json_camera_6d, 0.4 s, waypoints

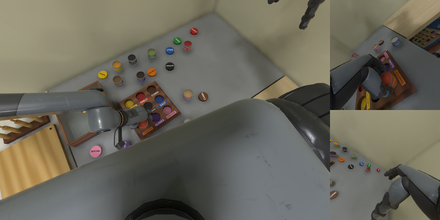R 351 -282 395, 0 36 93, -39 -86 33, 96, tips 17 -13 122, 29 106 123, 6 107 125, -13 40 67. L -100 58 628, 0 35 94, -82 54 -20, 39, tips 17 -18 124, 26 -74 124, 6 -73 125, -13 -42 57. Base. Head -23 69. Camera 669, 0 -36 -93
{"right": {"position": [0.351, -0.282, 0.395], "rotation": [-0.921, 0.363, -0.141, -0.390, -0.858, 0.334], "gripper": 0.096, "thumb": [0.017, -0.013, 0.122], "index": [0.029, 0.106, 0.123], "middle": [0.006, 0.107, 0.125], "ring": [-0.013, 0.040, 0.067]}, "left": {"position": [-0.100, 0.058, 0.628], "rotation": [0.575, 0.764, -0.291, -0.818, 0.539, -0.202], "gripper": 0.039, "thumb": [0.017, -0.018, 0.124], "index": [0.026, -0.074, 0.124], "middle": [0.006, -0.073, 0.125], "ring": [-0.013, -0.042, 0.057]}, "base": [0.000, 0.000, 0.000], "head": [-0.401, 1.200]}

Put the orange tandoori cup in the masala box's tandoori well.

{"right": {"position": [0.351, -0.282, 0.395], "rotation": [-0.921, 0.363, -0.141, -0.390, -0.858, 0.334], "gripper": 0.096, "thumb": [0.017, -0.013, 0.122], "index": [0.029, 0.106, 0.124], "middle": [0.006, 0.107, 0.125], "ring": [-0.013, 0.040, 0.067]}, "left": {"position": [-0.100, 0.061, 0.636], "rotation": [0.575, 0.764, -0.291, -0.818, 0.539, -0.202], "gripper": 0.024, "thumb": [0.017, -0.024, 0.123], "index": [0.026, -0.070, 0.124], "middle": [0.006, -0.070, 0.124], "ring": [-0.013, -0.043, 0.057]}, "base": [0.000, 0.000, 0.000], "head": [-0.401, 1.200]}
